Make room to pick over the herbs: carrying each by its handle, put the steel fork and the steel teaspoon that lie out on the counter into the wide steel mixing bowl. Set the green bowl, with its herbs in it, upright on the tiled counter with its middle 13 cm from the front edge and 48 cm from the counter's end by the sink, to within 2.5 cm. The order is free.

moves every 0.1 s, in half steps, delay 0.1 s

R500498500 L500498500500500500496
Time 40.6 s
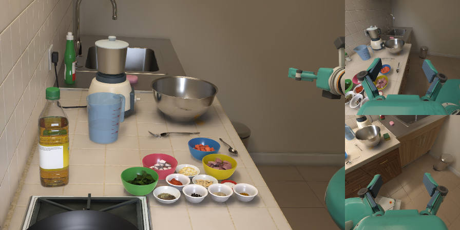C521 R694593692423552536544503590096e746561600 L601581554464516592593507535096e669554551

L496506506498500500500
L491516516494500498486
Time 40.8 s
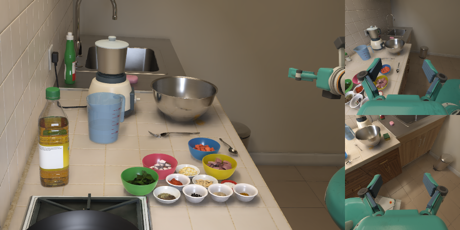C521 R694593692423552536544503590096e746561600 L600582554464517592593507535096e670554551

L481534533488500495500
L472552547482500491480
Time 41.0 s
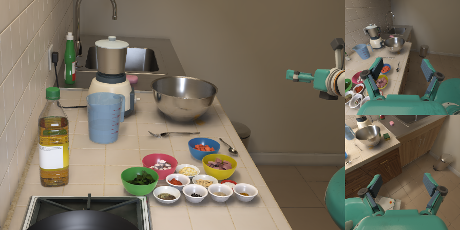C521 R694593692423552536544503590096e746561600 L598585558465521591594507535082e673554548

L466566557476500489500
L463572564470500489482
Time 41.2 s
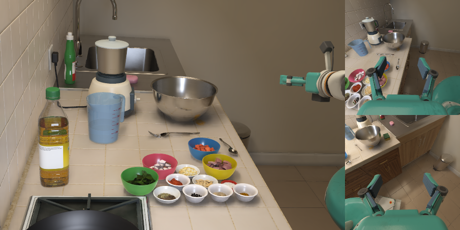C521 R694593692423552536544503590096e746561600 L596590562466527590594506534072e675554545

L461576566467500487500
L461578564465500485482
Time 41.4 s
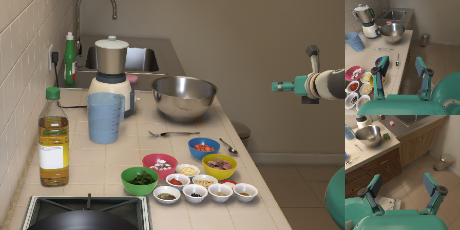C521 R694593692423552536544503590096e746561600 L592598570468539586594506533060e678556537

L461578562465500485500
L461576564465500487482
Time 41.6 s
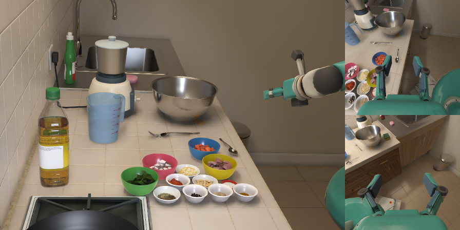C521 R694593692423552536544503590096e746561600 L587609578471554579595505531047e672557525

L461576564465500487500
L461574564465500487490
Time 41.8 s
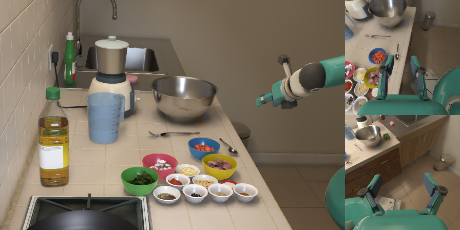C521 R694593692423552536544503590096e746561600 L582618585475565572595504530036e662558522

L461576564465500487500
L461576564465500487500
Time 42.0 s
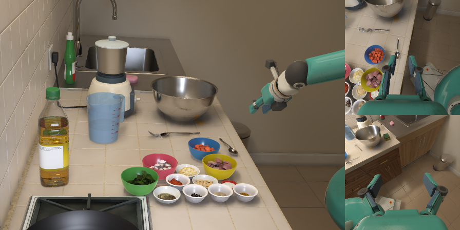C521 R694593692423552536544503590096e746561600 L578626592478575563596504529032e651558524

L461576564467500487500
L461578562467500487500
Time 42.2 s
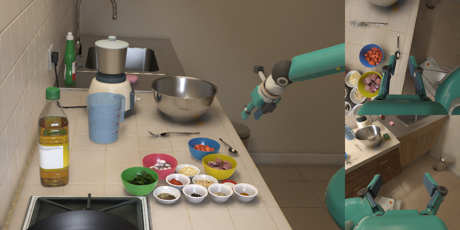C521 R694593692423552536544503590096e746561600 L574634599482583553596503528032e639560530

L463580562469500487500
L465578560472500489500
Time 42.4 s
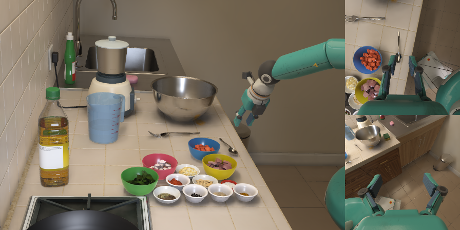C521 R694593692423552536544503590096e746561600 L570643606487590542596501528032e628562538

L468574555478500491500
L472568547488500495500
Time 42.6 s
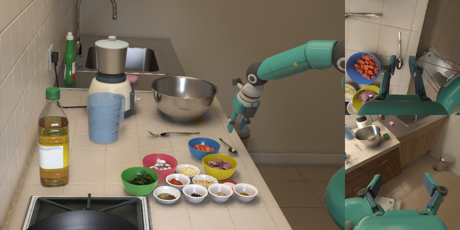C521 R694593692423552536544503590096e746561600 L567652612490594534596500528032e619566547

L477554535494500498500
L487536521
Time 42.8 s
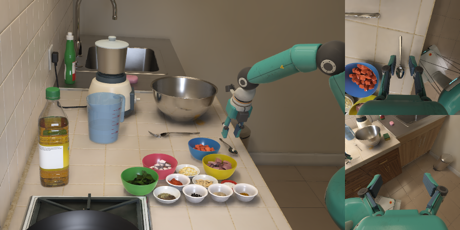C521 R694593692423552536544503590096e746561600 L564658617491595531596500527032e614570553

L494520508
hold
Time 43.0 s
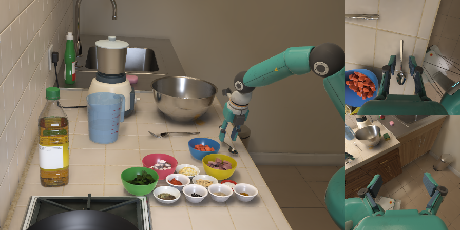C521 R694593692423552536544503590096e746561600 L563661618491595531596500527032e612571554

hold
hold
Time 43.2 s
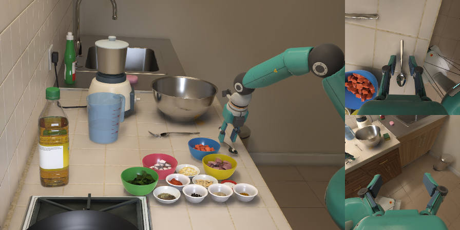C521 R694593692423552536544503590096e746561600 L563661618491595531596500528032e612571554

hold
hold
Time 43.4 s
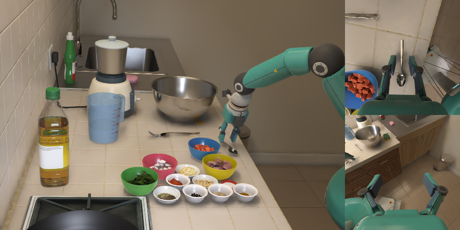C521 R694593692423552536544503590096e746561600 L563661618491594531596500528032e612571554

hold
L502494500
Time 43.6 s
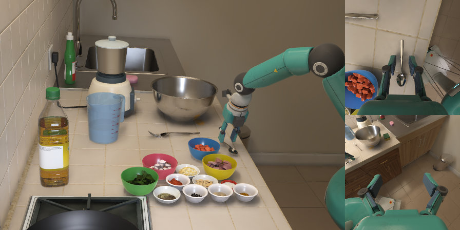C521 R694593692423552536544503590096e746561600 L563661618491594531596500528032e612571554

hold
hold
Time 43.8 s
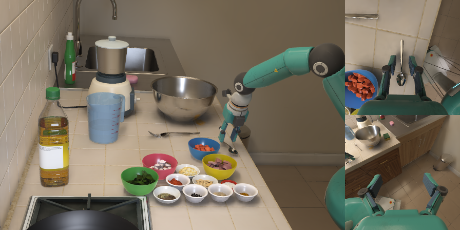C521 R694593692423552536544503590096e746561600 L563661618491594531596500528032e612571554

hold
L500500500
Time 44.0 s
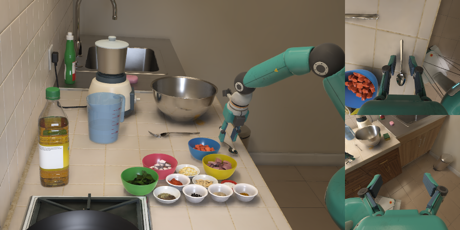C521 R694593692423552536544503590096e746561600 L563661618491594531596500528032e612571554

L500504500500498500500
L498508500
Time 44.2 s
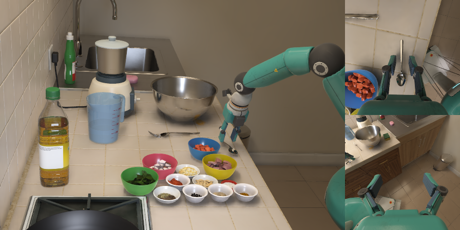C521 R694593692423552536544503590096e746561600 L563661618491594531596500528032e612571554

L498508502500498500500
L498508502502498500500
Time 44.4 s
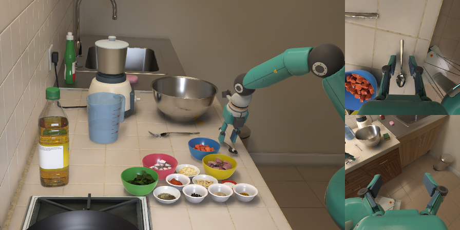C521 R694593692423552536544503590096e746561600 L563662618491595531596500528032e612571554

L500508502
L500510500
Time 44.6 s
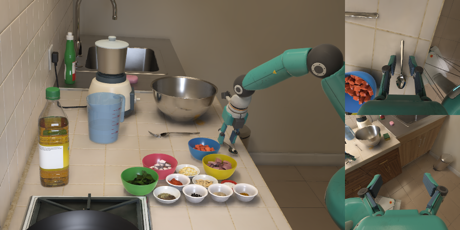C521 R694593692423552536544503590096e746561600 L563664618490594532596500529032e611572555

L500510500
L500510500
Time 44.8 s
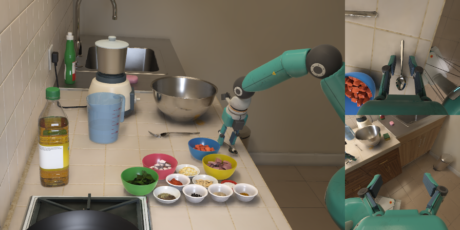C521 R694593692423552536544503590096e746561600 L563665618491594532596500529032e611573555

L500508500
L500498500
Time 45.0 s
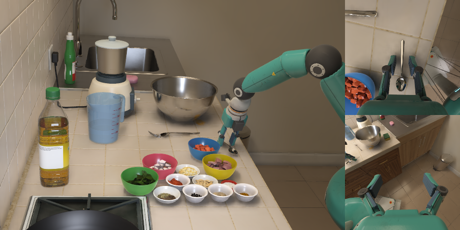C521 R694593692423552536544503590096e746561600 L563665618490594532596500529032e611573555

hold
hold
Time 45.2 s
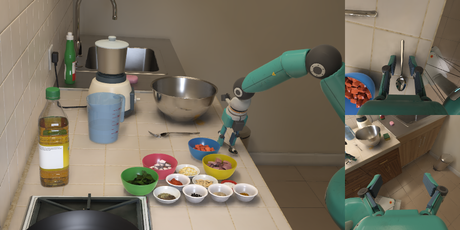C521 R694593692423552536544503590096e746561600 L563665618490594532596500529032e611573555

hold
hold
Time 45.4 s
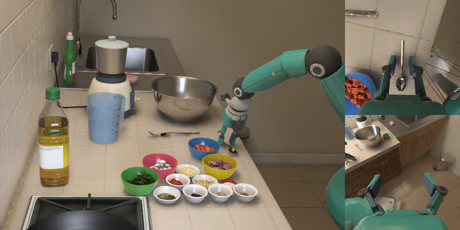C521 R694593692423552536544503590096e746561600 L563665618490594532596500529032e611573555

hold
L500498500500500500468
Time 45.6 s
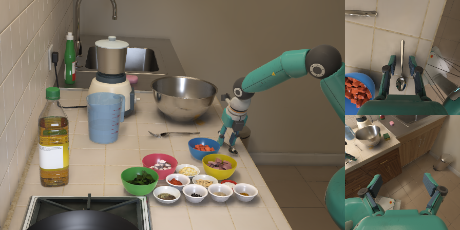C521 R694593692423552536544503590096e746561600 L563665618490594532596500529032e611573555

hold
hold
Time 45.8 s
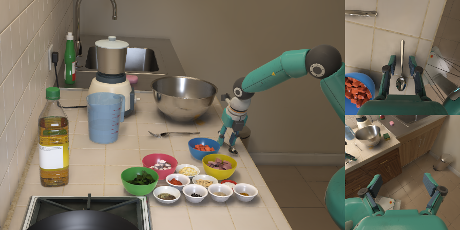C521 R694593692423552536544503590096e746561600 L563665618490594532596500529026e611573555

hold
hold
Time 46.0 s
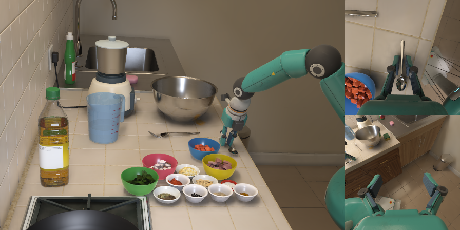C521 R694593692423552536544503590096e746561600 L563665618490594532596500529008e611573555

hold
hold
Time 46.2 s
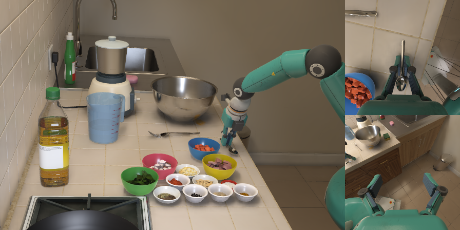C521 R694593692423552536544503590096e746561600 L563665618490594532596500529006e611573555

hold
hold
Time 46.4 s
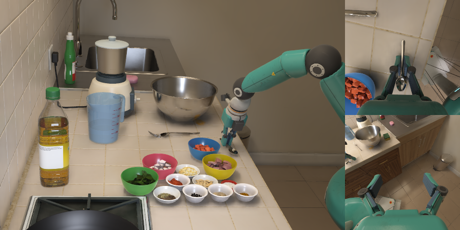C521 R694593692423552536544503590096e746561600 L563665618490594532596500529006e611573555

hold
L500482500
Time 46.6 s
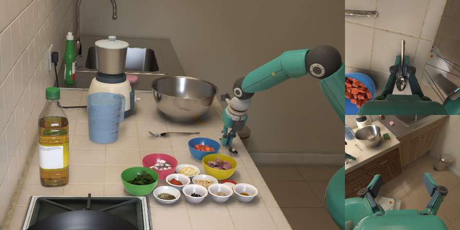C521 R694593692423552536544503590096e746561600 L563665618490594532596500529006e611573555

L500462504
L495434512504500502500
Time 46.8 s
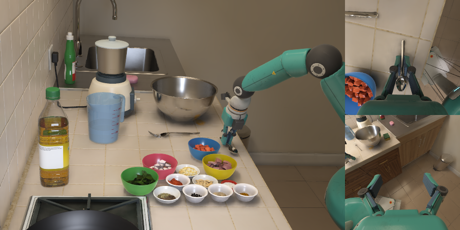C521 R694593692423552536544503590096e746561600 L563661619490594532596500529006e612571555

L489414520508502506500
L480404537512504509500
